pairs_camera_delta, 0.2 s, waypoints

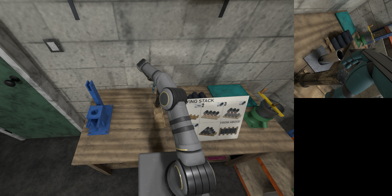R 86 -49 794, 1 81 59, 100 -5 5, 68, tips 13 -1 104, 18 80 105, 3 80 105. Base. Head -3 50. Camera 761, 0 -64 -77

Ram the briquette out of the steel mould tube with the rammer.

position x=+3 y=-9 z=-19 rotation rx=+0.5 ry=+0.0 rz=+0.7 grip=+1 thumb thumb_x=+0 thumb_y=+0 thumb_z=+0 index index_x=+0 index_y=+1 index_z=+0 middle middle_x=+0 middle_y=+0 middle_z=+0 | base forward=+0 left=+0 turn_left=+0.0 | head pan=+0.1 tilt=+0.0
